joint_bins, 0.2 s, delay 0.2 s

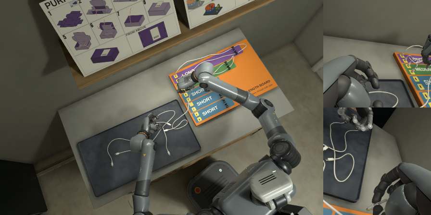R joints 41 38 -24 89 70 -75 -24, 651 -152 117, 0 4 -100, 53 84 4, 0, tips 16 34 108, 24 50 110, 6 45 63, -14 43 56. L joints 43 59 -48 104 87 -40 50, 601 71 123, -26 -73 -64, -97 19 17, 9, tips 17 -28 108, 26 -64 109, 6 -44 75, -13 -40 67. Torso joints 648. Base. Camera 286 218 1508, 25 -14 -96, -63 -77 -5

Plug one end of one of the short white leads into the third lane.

124 126 126 122 126 134 122 0 128 127 128 128 128 128 128 128 128 128 128 128 127 128 128 127 129 128 127 26 128 128 128 128 128 128 128 128 128 128 128 128 128 128 128 128
